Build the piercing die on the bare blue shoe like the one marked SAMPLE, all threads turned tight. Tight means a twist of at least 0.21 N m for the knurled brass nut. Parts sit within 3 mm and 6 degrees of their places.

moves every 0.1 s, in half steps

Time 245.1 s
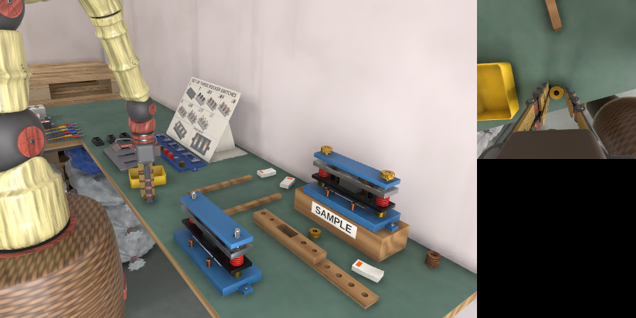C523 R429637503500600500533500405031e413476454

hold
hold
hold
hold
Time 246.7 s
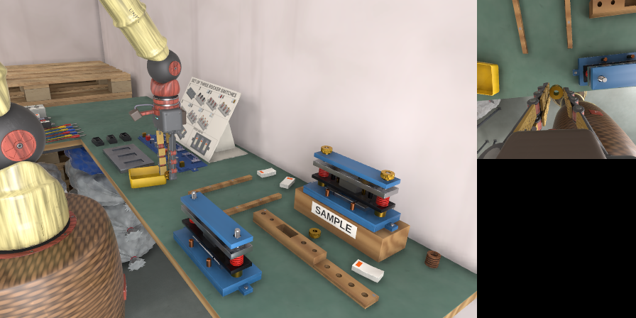C523 R454603473499600501552502414030e409457418

R566450420498486499500
R564454421497486497500
R560468426497486497500
R550480435498486499500
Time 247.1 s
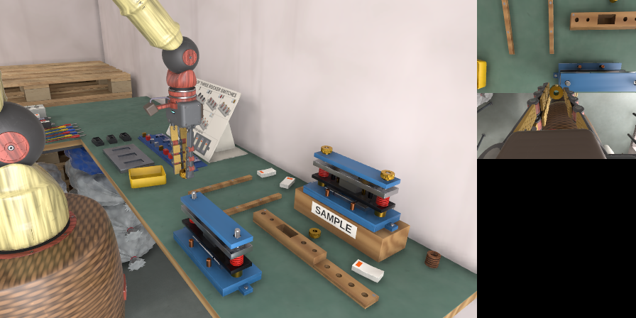C523 R467595458500600501560501420030e407454410

R535500454
R519512474498496499500
R507512490
R501502496
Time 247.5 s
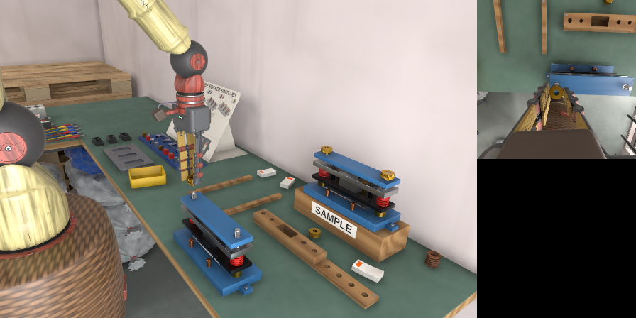C523 R471597454500600500562500422030e409455410

hold
hold
hold
hold
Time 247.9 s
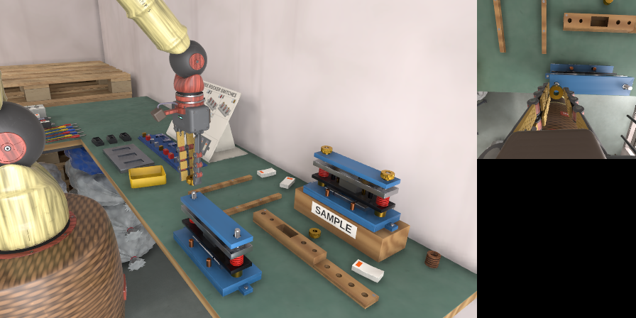C523 R471597454500600500562500422030e409455410

hold
hold
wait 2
R499512498
R501526498500492500500
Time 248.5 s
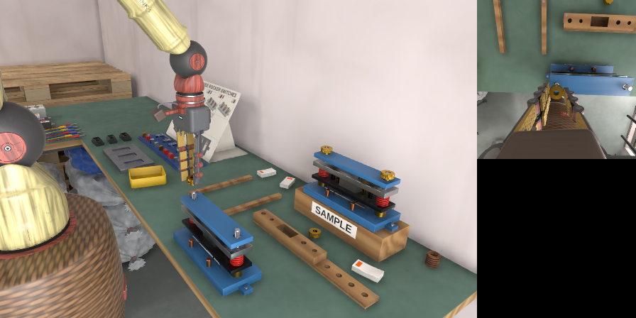C523 R471598454500600500562500422030e410455411

R501530498500454500500
R501522498500414500500
R498510499502392499500
R496502499500386500500
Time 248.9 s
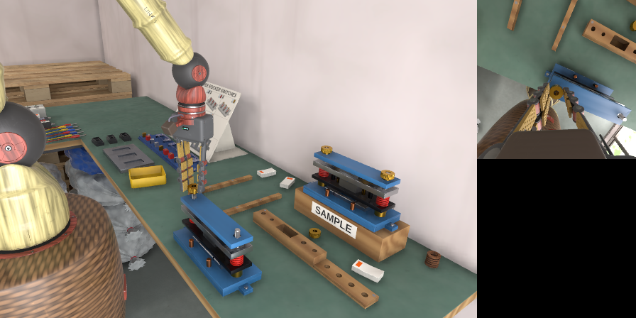C523 R471603454499600500592501461030e413456413

R499498498499386498500
R502498499500386500500
R501500498500386500500
R499500496500386500500
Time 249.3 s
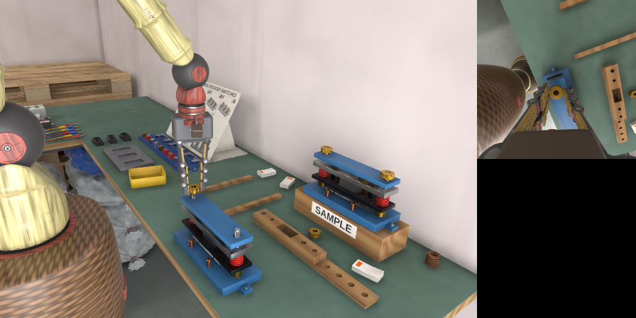C523 R471604454499600500592501538030e414457414

R495498497500384500500
R493498498500384500500
R496498499500386500500
R498502499500386500500
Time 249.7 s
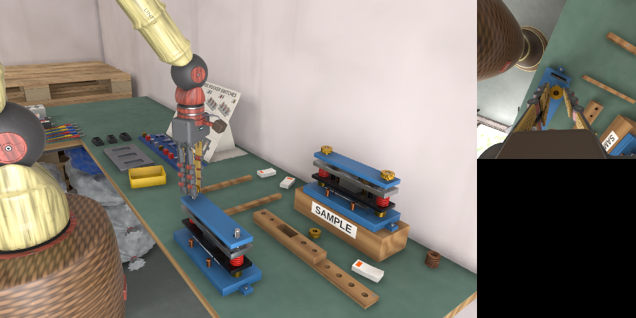C523 R471604454500600499536501593030e414456414

R499506498500386500500
R499510498500392500500
R498506499500430500500
R498502499500470500500
